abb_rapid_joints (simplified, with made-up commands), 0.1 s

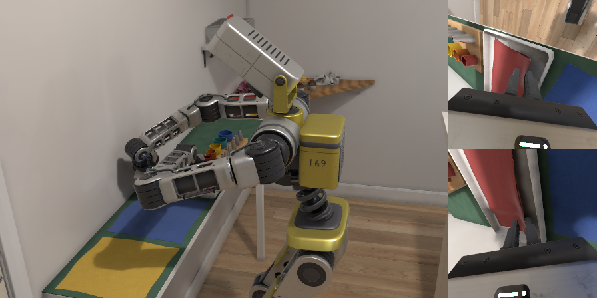R joints 88 0 -108 57 -103 101 -123, 526 -101 29, 4 -56 -83, 1 83 -56, 14. L joints 76 19 -94 108 75 -52 90, 352 -103 31, 1 -56 -83, -1 83 -56, 14. Torso joints 385. Base. Camera -223 1370 856, 29 -87 -40, -95 -30 -4
T_ROB_R: MoveAbsJ [87.5,0.1,-107.7,56.9,-102.7,101.4,-123.2], v10, fine, tool0;
T_ROB_R: g_MoveTo 13.9;
T_ROB_L: MoveAbsJ [75.8,19.1,-93.6,107.6,74.6,-52.1,90.3], v10, fine, tool0;
T_ROB_L: g_MoveTo 14.0;
Set_torso [385.0];
Set_base [0.0,0.0,0.0];

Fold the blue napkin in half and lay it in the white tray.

T_ROB_R: MoveAbsJ [88.5,-1.0,-107.1,56.5,-102.0,102.6,-123.2], v80, fine, tool0;
T_ROB_L: MoveAbsJ [77.8,20.7,-93.6,109.3,76.5,-52.2,90.3], v80, fine, tool0;
Set_torso [384.0];
